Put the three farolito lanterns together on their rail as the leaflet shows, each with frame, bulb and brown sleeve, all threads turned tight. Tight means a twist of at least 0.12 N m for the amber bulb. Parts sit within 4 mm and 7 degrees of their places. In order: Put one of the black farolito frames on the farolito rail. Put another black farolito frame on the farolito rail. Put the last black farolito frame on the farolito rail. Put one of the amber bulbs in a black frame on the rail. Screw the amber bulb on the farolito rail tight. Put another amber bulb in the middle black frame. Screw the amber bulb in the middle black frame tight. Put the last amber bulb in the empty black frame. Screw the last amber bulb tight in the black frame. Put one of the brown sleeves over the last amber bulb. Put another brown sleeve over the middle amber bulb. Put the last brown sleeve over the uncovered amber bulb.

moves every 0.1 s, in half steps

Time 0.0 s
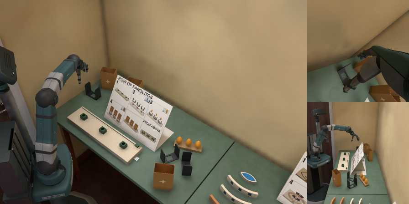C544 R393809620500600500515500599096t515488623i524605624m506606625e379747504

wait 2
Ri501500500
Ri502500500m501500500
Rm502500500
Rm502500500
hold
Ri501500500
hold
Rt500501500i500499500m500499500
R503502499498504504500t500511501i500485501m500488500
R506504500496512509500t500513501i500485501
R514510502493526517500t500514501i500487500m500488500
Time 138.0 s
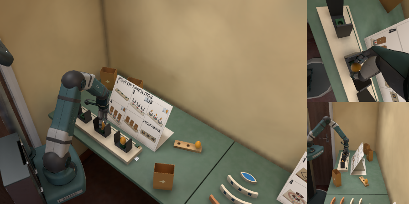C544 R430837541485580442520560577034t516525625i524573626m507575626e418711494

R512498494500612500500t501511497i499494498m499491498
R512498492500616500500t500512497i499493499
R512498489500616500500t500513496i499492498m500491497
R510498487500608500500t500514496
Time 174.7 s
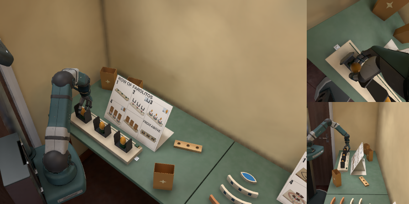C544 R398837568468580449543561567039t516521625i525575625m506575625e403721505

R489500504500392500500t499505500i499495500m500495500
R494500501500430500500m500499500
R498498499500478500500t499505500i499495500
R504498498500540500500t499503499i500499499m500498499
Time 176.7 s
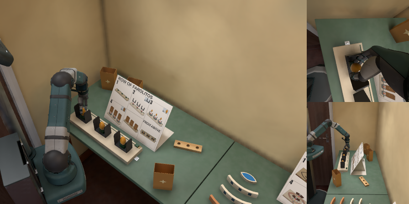C544 R397837568495580440507561579034t515524625i524572626m507575626e401723507

R511500496500590500500t500507498i499495499m499493498
R512500494500614500500t502511497i499493498m499491497
R510500490500616500500t502512497i499492498m499491498
R510498487500616500500t501513497m500491498
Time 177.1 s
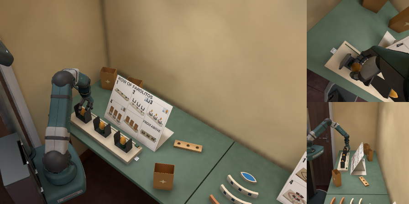C544 R397837568454580461561560551032t516525624i525571626m506573625e404720504

R510498487500608500500t501510498i499494499m500493499
R506498489500572500500t500503499i499498499m500498499
R502498494498524499500t499499500i500501500m500502500
R500498500497460500500t499497500i500503500m500504500
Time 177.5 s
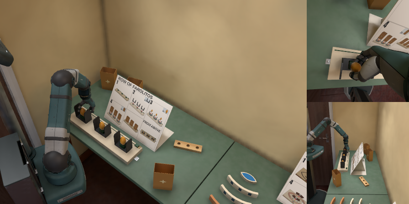C544 R398837568442580483577560523034t517524624i525573625m506573626e404717502

R498500506500410500500m500503500
R494500508500388500500
R488500508500386500500m500499500
R488500506500386500500t499499500
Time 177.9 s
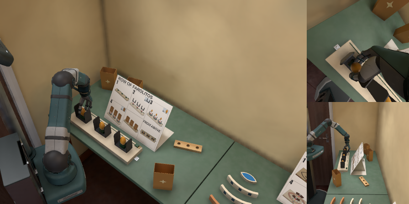C544 R397837568473580446536560571038t516522624i525575626m506576626e403721505

R489500504500392500500t499504501i499494500m500494500
R494500501500430500500t499504501
R498500499500478500500t500504500i499494500m500499500
R505498497500540500500t500503499i499498499m500498499
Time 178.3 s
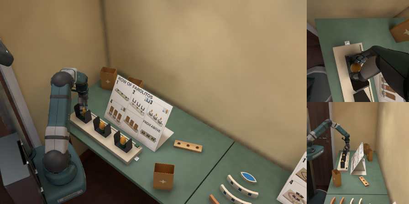C544 R397837568495580440507560579034t515524625i524571626m506574626e401723507

R509498495500588500500t501509498i499495499m500495498
R511500493500612500500t501514496i499492498m500491497
R512500492500616500500t501515496i499491498m500490497
R510498490500614500500t501514496
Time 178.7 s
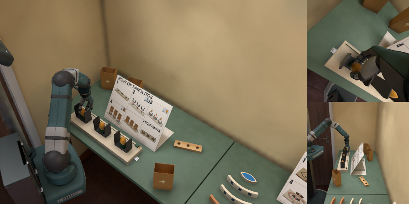C544 R397837568458580456555560558032t515526624i525571626m507573625e404720504

R507498488500606500500i498491498
R507498491500570500500
hold
hold
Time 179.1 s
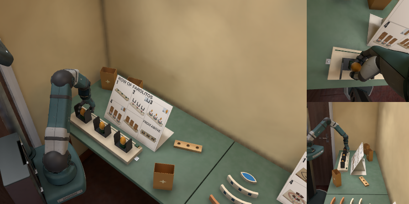C544 R398837568442580483576560524032t516525624i524571625m507572625e404717502

hold
R504496495497502500500t500507498i499496499m500496499
R502496497497496500500t500501500i500501500m500501500
R502496501500456500500t500498500i500502500m500502500
R499496504500414500500t500497500i500503500m500503500
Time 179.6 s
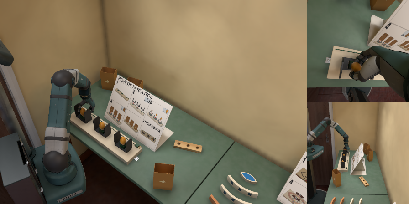C544 R398837568445580476573560532035t517524624i525574626m507574626e404718503

R497498507500390500500
R490500510500386500500m500501500
R488502506500386500500m500499500
R488500503500392500500t499504500i499494500m500494500
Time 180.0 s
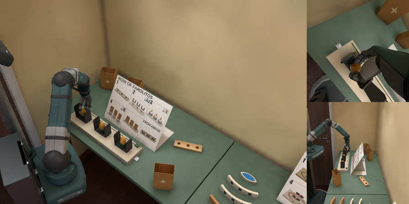C544 R398837568479580443528561575039t517522624i525575626m507576626e403722506

R494500501500430500500
R498498499500478500500i499497500m500500499
R505498497500540500500i499498499m500498499
R509500495500590500500t500508498i499495499m500495498
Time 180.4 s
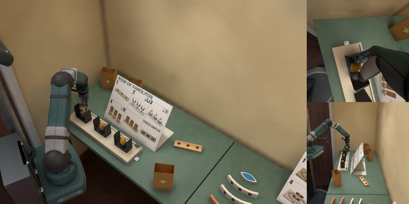C544 R397837568495580440507561579035t516524624i524573626m507574626e402723506

R512500494500614500500t501513497i499491498m500490498
R512500492500616500500t501514496i499490498
R509498489500616500500m499491498
R507498488500608500500t500511498i499493499m499494499
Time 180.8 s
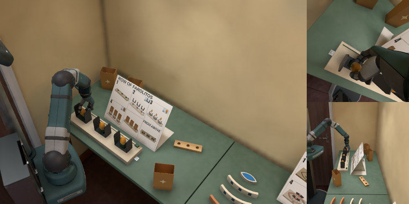C544 R398837568450580467567560544032t516525624i524572625m507572625e404719503

R506498489500570500500t500503500i499498500m500498500
R504498495500522500500t500499500i500501500m501501500
R500498500497458500500t500497500i500503500m501503500
R496498505497410500500
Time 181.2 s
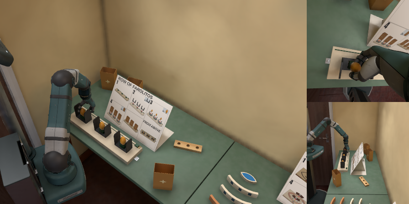C544 R398837568444580477574560531036t517523624i525574626m507574626e404718502

R493500509500388500500
R490500510502384501500m500500499
R488500506500384500500
R489500504500392500500t499505500i499493500m499494500
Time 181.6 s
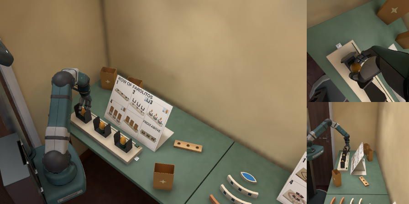C544 R398837568473580446535560571038t517522624i525575626m507575625e403722506

R494500501500430500500t499504500m499500500
R498500499500480500500t499504500i499493500
R505500497500542500500t499503499i499497499m500498499
R509500495500590500500t500508498i499494498m500494499
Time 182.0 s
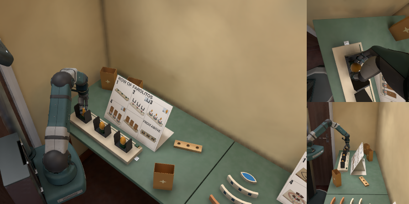C544 R397837568490580440513561578034t515524625i524572626m506575625e402723506

R512500494500612500500t501513496i499492497m500492498
R512498492500616500500t502515496i499491498m500492498
R510498487500616500500
R510498487500610500500t501510498i499493499m500494499
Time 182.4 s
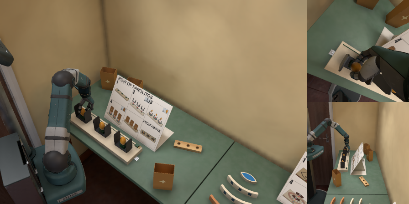C544 R397837568450580466566560545032t516526624i525572625m506573625e404719503

R507498491500572500500t500503500i499497500m500498500
R504498495500524500500t499499500i500501500m500501500
R500498500497462500500t499498500i500502500m500503500
R496498505497412500500
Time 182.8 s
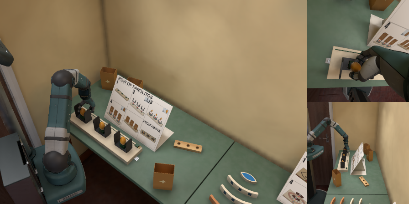C544 R398837568444580477574560531036t517524624i525574626m507574625e404718502

R494500508500388500500
R491500508502384501500m500498500
R488500506500384500500
R489500504500392500500t499504500i499493500m500495500
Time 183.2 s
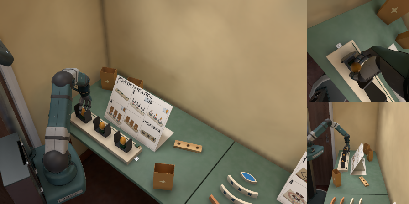C544 R397837568479580443528561575037t516523624i525575626m507575626e403722506

R494500501500430500500m500499500
R498498499500480500500t499500500i499498499
R505498497500540500500t500505499i499497499m500497499
R509500495500588500500t500509498i499494498m500494498
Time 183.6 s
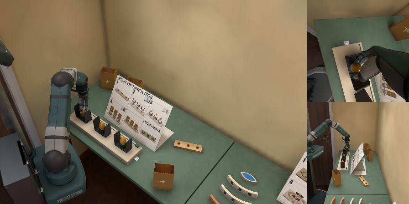C544 R397837568490580440513561578034t515524624i524573626m507575626e402723506

R512500494500612500500t501511498i499493499m500493498
R512498492500616500500t501511497i499492498m500492498
R509498489500614500500t501513497
R510498487500606500500i498491499m499492498
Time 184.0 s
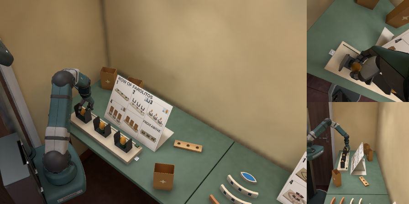C544 R397837568454580461561560551032t516526624i525572625m507573625e404719503

R507498491500568500500
R505498494500528500500
hold
hold
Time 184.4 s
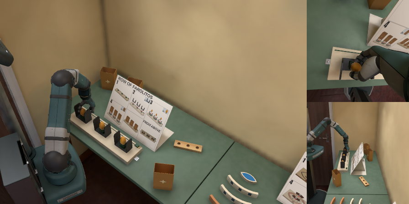C544 R398837568442580483577560523032t517525624i525572626m506572625e404717502

R502498497497500500500t500511497i499494498m500495498
R502500497497494500500t500504499i500498499m500498499
R500500500500456500500t500499500i500501500m500501500
R498498503500414500500t500497500i500503500m500503500
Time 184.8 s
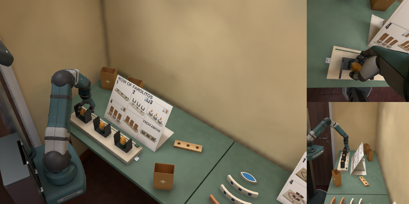C544 R398837568443580480575560526033t517524624i525572625m506572625e404718503

R494500508500390500500t499497500i500503500m500504500
R491500508500386500500
R488500506500386500500t499497500i499502500m500499500
R489498504500394500500t498505500i499494500m500494500
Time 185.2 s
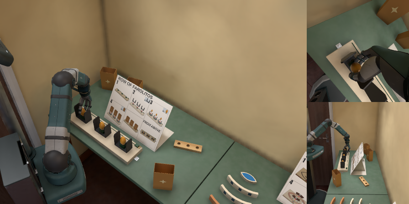C544 R397837568479580443528560575040t517521624i525576626m506576625e403722506

R494500501500430500500t498505500i499494500m500490500
R498500499500478500500i499494500m500501500
R505500497500540500500t500502499i499498499m501499499
R509500495500590500500t500508498i499495499m500497498
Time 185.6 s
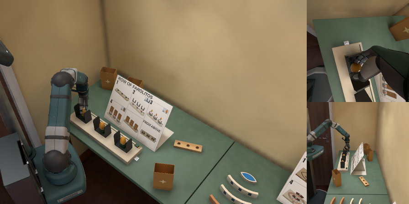C544 R397837568490580440513560579034t515524624i524572626m506574625e402723507

R511500493500612500500t502513497i499492498m500492498
R510500490500616500500
R509498489500616500500t502513497i499491498m500492498
R510498487500608500500t501510498i499493499m500494499
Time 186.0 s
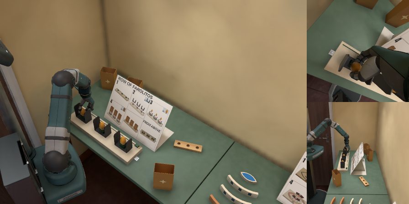C544 R398837568454580462562560551032t516525624i525572625m506573625e404719503

R506498489500570500500t500503500i499498500m500498500
R504498495497522500500t499499500i500501500m500502500
R499500502497460500500t499498500i500503500m500503500
R497500507500410500500
